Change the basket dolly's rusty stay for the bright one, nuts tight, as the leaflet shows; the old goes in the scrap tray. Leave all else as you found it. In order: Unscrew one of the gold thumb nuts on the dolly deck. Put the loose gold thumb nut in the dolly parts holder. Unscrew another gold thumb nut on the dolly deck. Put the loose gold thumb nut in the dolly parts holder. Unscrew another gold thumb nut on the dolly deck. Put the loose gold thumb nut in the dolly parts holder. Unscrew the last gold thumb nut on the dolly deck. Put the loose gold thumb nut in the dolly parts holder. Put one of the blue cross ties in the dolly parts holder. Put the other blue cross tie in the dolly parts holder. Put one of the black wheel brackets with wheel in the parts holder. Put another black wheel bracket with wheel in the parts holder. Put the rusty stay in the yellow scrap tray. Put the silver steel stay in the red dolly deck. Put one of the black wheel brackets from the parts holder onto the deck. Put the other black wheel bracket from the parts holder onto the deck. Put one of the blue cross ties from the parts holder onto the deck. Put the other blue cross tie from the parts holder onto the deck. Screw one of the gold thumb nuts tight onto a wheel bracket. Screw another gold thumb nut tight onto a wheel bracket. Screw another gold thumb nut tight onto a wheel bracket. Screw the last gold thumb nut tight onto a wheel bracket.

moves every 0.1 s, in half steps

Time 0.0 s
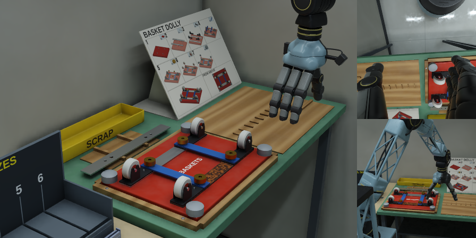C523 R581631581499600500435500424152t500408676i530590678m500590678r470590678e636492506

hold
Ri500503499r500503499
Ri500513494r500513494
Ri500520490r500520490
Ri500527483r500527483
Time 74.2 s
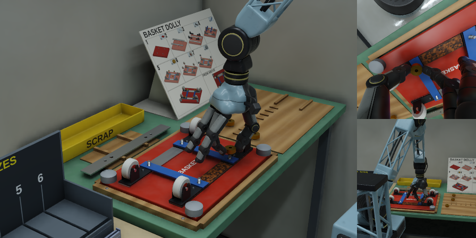C523 R533654562497600499409497459024t500475675i530602673m500522678r470604673e600496527

Ri500495502
R500494500500504500500
R503472501500510500500i500497501
R506448506500524500500i500497501
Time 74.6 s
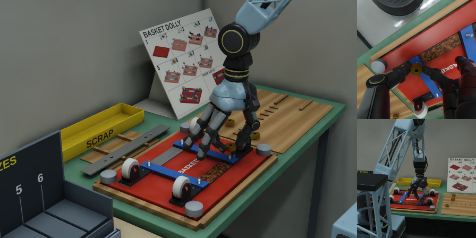C523 R533651562497600499407497464024t500475675i530597675m500522678r470607671e601494525

R522438520500558500500
R540446535501592502500
R553466549501608502500
R564484556501610502500
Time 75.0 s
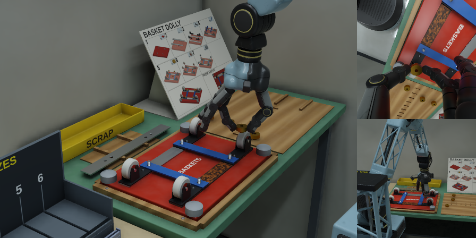C523 R542641570496600501404495527024t500475675i530595676m500522678r470607671e604488515

R566496561501610502500
R568500561501610502500
R568500561502608499500
R568504561502608499500
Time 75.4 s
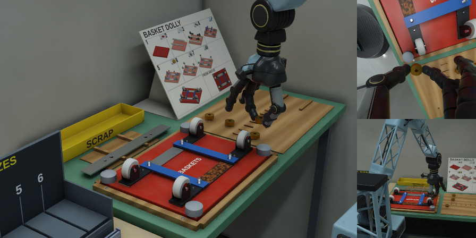C523 R556641583497600504451495587024t500475675i530595676m500522678r470607671e603488513

R565514558502610499500
R562528555502608499500e477518525
R548548545504604499500
R537562532504598499500
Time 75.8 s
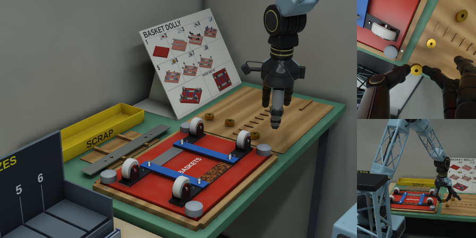C523 R568648594501600506526494596024t500475675i530595676m500522678r470607671e598491518

R522574520503578497500
R513576512501554497500
R506566506502528499500
R503548501t500509497m500486495
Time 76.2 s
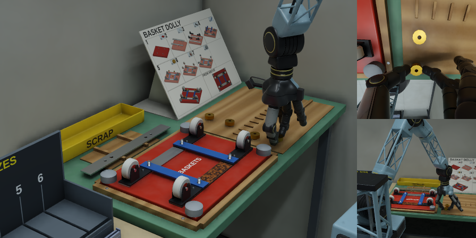C523 R570662596504600505557494582024t500475675i530595676m500522678r470607671e589499527

R501526497t500503499m500494498
R499512498t500499500m500501500
R500504500
hold
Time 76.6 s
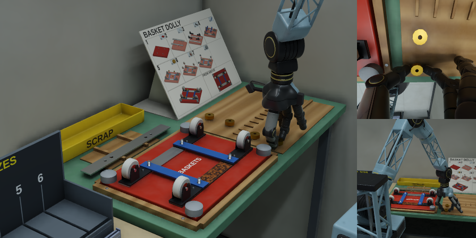C523 R570665596503600506557493582027t500475675i530595676m500525678r470607671e588500528

Rt500498501m500499500
Rt500496501m500501500
Rt500491501i500508496m500506500r500505497
Rt500489501i500519490m500507499r500511492
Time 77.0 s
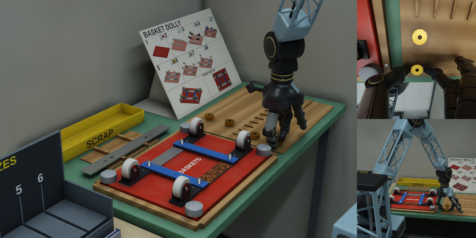C523 R571665596503600506557493582030t500474675i530596675m500527679r470608670e588500528

Rt500488501i500520488m500505499
Rt500488501i500517488m500501499r500506495
R499492498t500489501i500512491r500505495
R499468498t500491502i500509493r500507494
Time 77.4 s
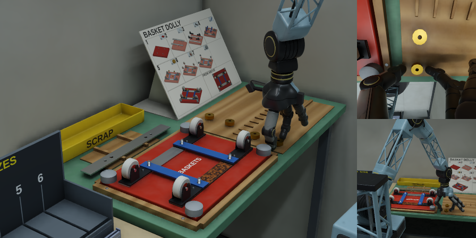C523 R570664596503600506557493582046t500462676i530622660m500531677r470618663e588500528

R492436496t500499501m500500501r500508493
R483408493t500505500
R460404484498500501500t500507500i500502498
R435416472
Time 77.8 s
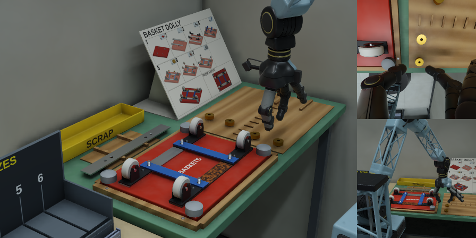C523 R567648594503600506557493582044t500464676i530622659m500531678r470624657e591493517

R420446465496500499500
R425478467496498499500i500503497
R450500479496498501500
R478504491
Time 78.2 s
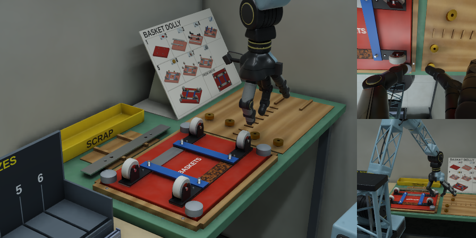C523 R553641588503600504556495583041t500467676i530622659m500531678r470624657e587491511

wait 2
R500500500
Rt500497501m500503501
Rt500483505m500517504
Rt500461505m500538504
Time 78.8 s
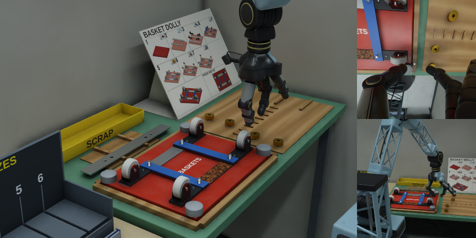C523 R552641588502600504556496583050t500463678i530622659m500536680r470624657e587491511

Rt500449500m500548500
Rt500459496m500541495
hold
Rt500485495
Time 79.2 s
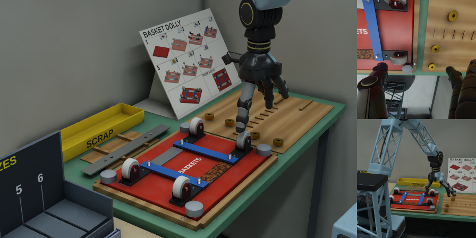C523 R552641588502600504556496583149t500415679i530622659m500587679r470624657e587491511

hold
Rt500496499
R497494499t500502499i500503498m500497500
R495486498t500507500m500493500e509494497
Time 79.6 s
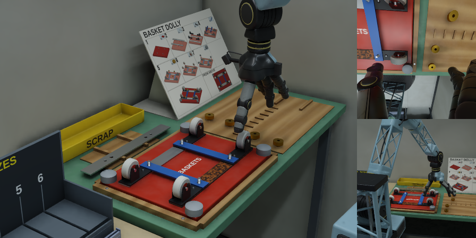C523 R552641588502600504556496583152t500408676i530623659m500589678r470624657e587491511

R485484493t500509500m500490500
R473490488498500501500t500510500m500490500
R458498483t500510500m500490500
R450500479t500508499m500490499
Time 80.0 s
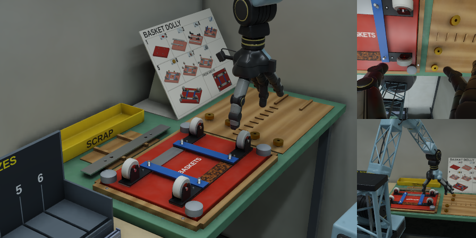C523 R546639585502600503556496583132t500420677i530625657m500576678r470624657e587490510

R448500478t500507499m500489499
R443500476498500501500t500506499m500489500
R440502475t500507499m500490500
R440502475499500503500t500508500m500489501
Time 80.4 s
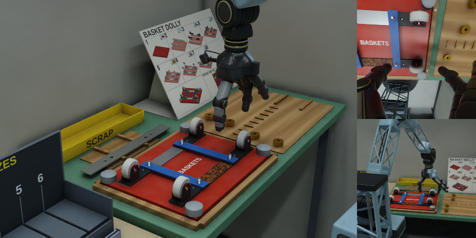C523 R535639580502600502556497583110t500428676i530625657m500562678r470624657e582491508

R441508476t500508500m500489500
R445518477t500509500m500489500
R450532479498500501500t500509500m500489496
R457542481t500509500m500488491
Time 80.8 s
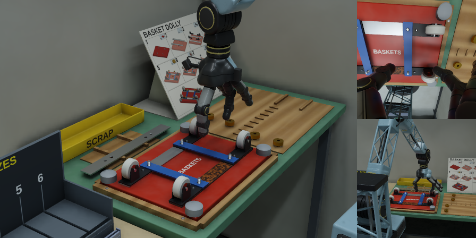C523 R525642576501600502556498583090t500436676i530625657m500550678r470624657e576494508

R467546486t500509500m500489487
R478550491499500503500t500509500m500490486
R487546494t500509499m500491491
R493542498t500510494m500496495
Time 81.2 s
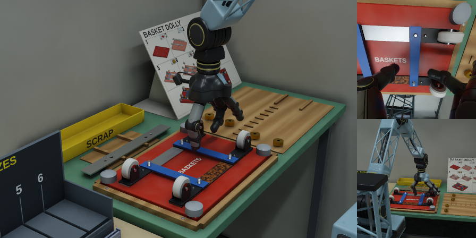C523 R518651573501600501557499582065t500446676i530625657m500535663r470624657e570499512

R496534499t500511489m500497499
R499528498t500511486m500498500
R502518499t500510487
Rt500508494m500499500
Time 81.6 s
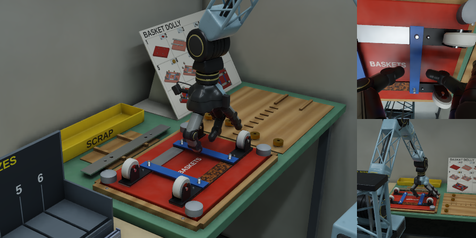C523 R518659573500600501557499583044t500463662i530625657m500531660r470624657e567501515

R500502500t500499503i500498502m500495498r500498502
Rt500495504i500501500m500499500r500501500
Rt500499498m500501500
Rt500504496
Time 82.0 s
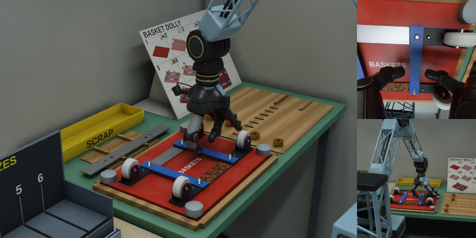C523 R518659573500600501557499582042t500462662i530625657m500528660r470625656e567501515

R500506500i500499500
R497518499r500501499
R497528499500498500500t500502499i500502498
R497530499i500503497r500502498
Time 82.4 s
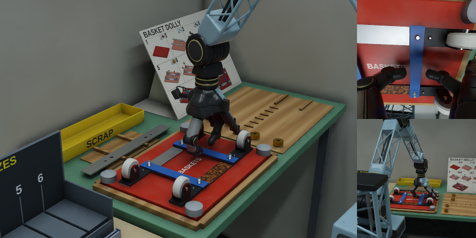C523 R517661573500600501556499583040t500466658i530621661m500530660r470623658e565503516

R502526499i500503497
R502520499t500501500i500505496
R500512500i500503497
Rt500502501i500504496m500499501r500502498
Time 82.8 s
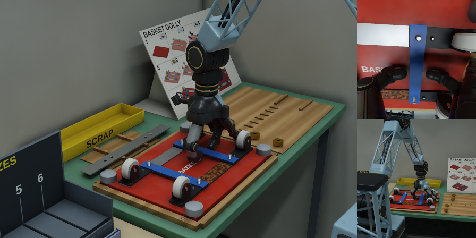C523 R517666573500600501556500583039t500468657i530621660m500530659r470623659e564505518

Rt500505501m500496501
hold
Rm500496501
Rt500503501m500496501
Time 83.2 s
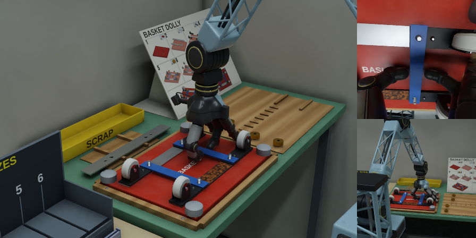C523 R517666573500600501556500583031t500471657i530620661m500526659r470622659e564505518

Rm500496501
Rm500496501
Rt500503501m500496501
Rt500503501m500501501
Rt500499500m500500501
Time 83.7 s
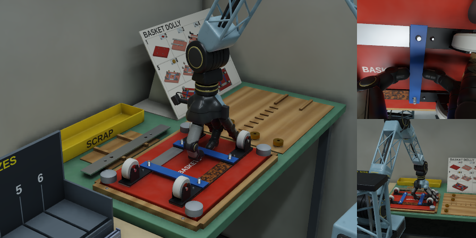C523 R517665573500600501556500583025t500474657i530620661m500523660r470622659e564505518

Rt500501499i500504497m500496498r500501499
Rt500503499i500500499m500491497r500498502
Rt500506498i500495504m500489496r500494505
Ri500492506r500492506
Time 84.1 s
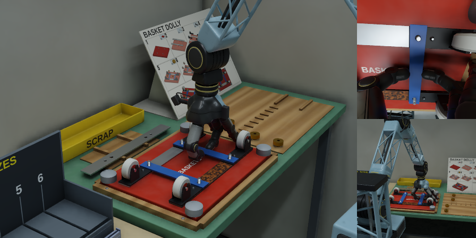C523 R517666573500600501556500583023t500474656i530619662m500520658r470619662e564505518

R502504499t500506499i500492506m500490497r500491507
R500498500i500492506r500491507
R499492498t500507498i500492506m500490496r500492506
R499488496
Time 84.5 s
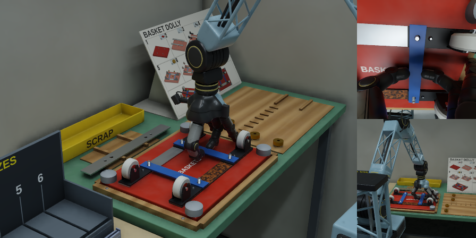C523 R518665573501600501556498583022t500474657i530614666m500520660r470614666e564505517

R499484496t500508497i500492505m500490495r500493505
Ri500492505
Ri500492505
Ri500492505
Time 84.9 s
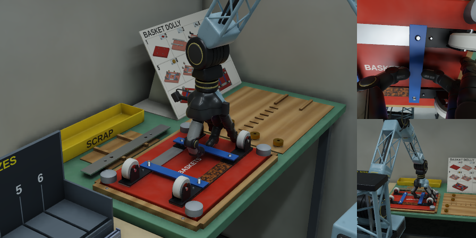C523 R517663573500600501556499583022t500474657i530606671m500520660r470608670e565504516

hold
R500496500i500495502
R500476500
R499450504
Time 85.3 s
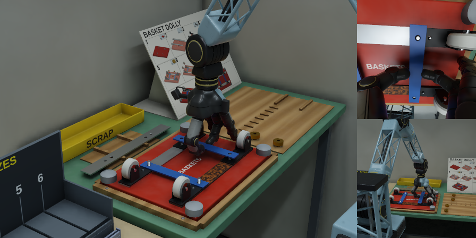C523 R517662573500600501556499583022t500474657i530601673m500520660r470608670e565503516

R503428527i500495502e534474488
R505422556500502500500i500494503e534482501
R509444592500504500500
R512470619
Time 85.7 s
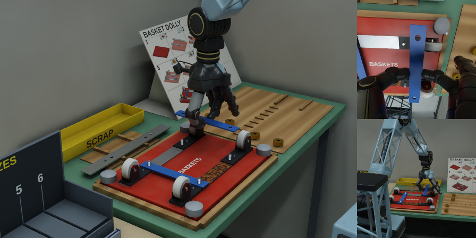C523 R519647586500600501557499582022t500474657i530595676m500520660r470608670e571499515

R513492631497504499500
R513498633
R513500631500504500500
R512506629
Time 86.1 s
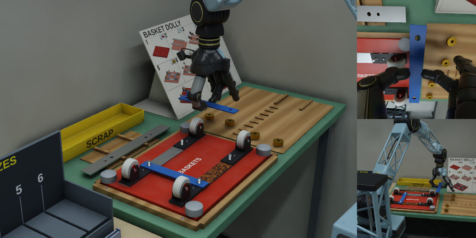C523 R521646614501600500559500581022t500474657i530594677m500520660r470608670e570510530

R510528619503504501500
R510550600
R508564563
R502562531503502501500
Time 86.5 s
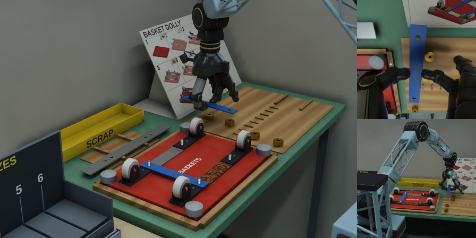C523 R523657631501600499560500580022t500474657i530594677m500520660r470608670e568524544

R500540506
R500514500
hold
hold
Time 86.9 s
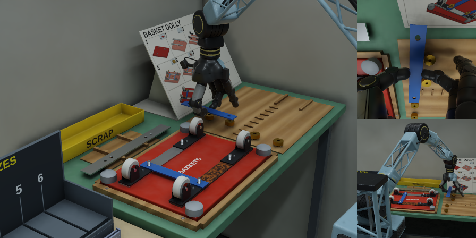C523 R523660632500600501561499579022t500474657i530594677m500520660r470608670e567527546

R522498509503500497500
R543500519507500495500
R548514521507500495500
R538530516507500495500e507510513
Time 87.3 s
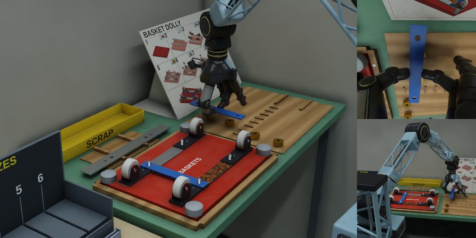C523 R529661635502600504561495579022t500474657i530594677m500520660r470608670e569526546

R520538510
R510530503t500505498m500492497
R499516498t500502499m500497499
R499506498t500499500m500500499
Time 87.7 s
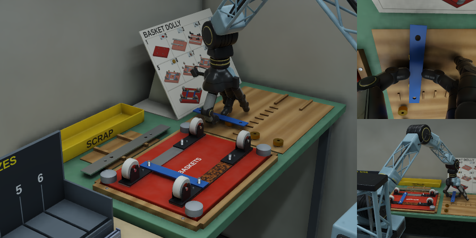C523 R532668636504600506561493579023t500474657i530595676m500521660r470608670e569529548

Rm500500499
Rt500499500m500500499
Rt500499500
Rt500496500m500502499
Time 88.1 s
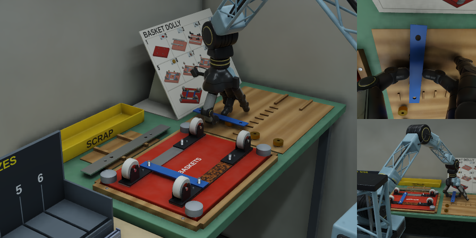C523 R532668636504600506561493579026t500473657i530595676m500523660r470608670e569529548

Rt500492501i500506497m500508500r500505496
Ri500515492m500510500r500508494
Rt500497500i500521488m500507500r500513490
R500496500t500502500i500520487m500499500r500511491
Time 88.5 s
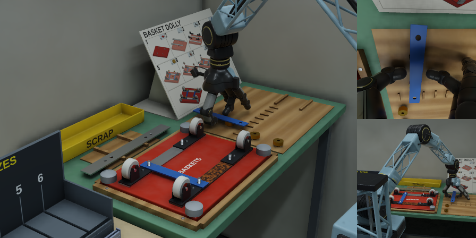C523 R532668636504600506561493579041t500467658i530613667m500531660r470618663e569529548

R500476500t500501500i500513490m500499500r500508493
R499450498i500507494
R493420486i500505496
R485408465498498501500
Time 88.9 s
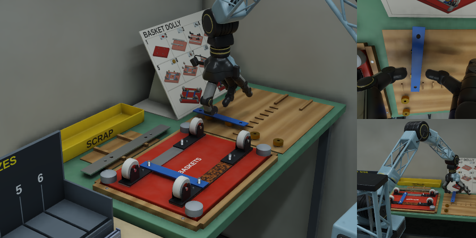C523 R531656634504600506561493579039t500468658i530622660m500530660r470624658e570523545

R473420429i500505496r500501499
R463448396
R452476377496498501500
R450490371i500501499
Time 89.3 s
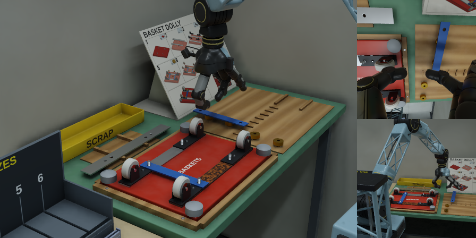C523 R523646613502600505560495580039t500468658i530623658m500530660r470624657e570510530

R452500371496498499500
R451500369
R449500369496498501500
R450500371e494468443
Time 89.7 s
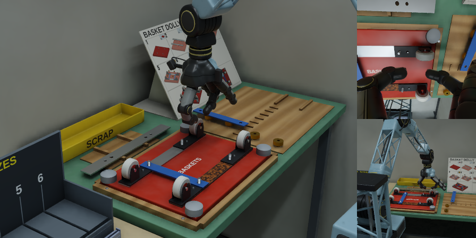C523 R514646589502600504559496581039t500468658i530623658m500530660r470625657e567502516

R451500373496498501500
R450500371
R450500371498496501500
R453504372496496501500
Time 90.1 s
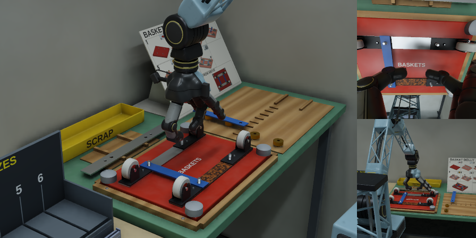C523 R503647559501600503557497582039t500468658i530623658m500530660r470625657e565497504

R457522384
R463546403496498501500
R476560438
R488558472
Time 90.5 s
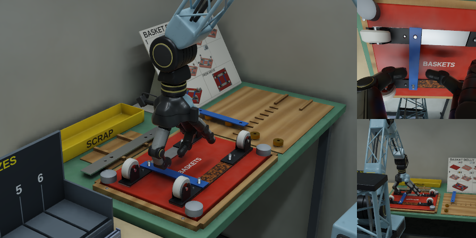C523 R497656542501600501556499583039t500468658i530623658m500530660r470625657e559498497

R498536494
hold
hold
hold
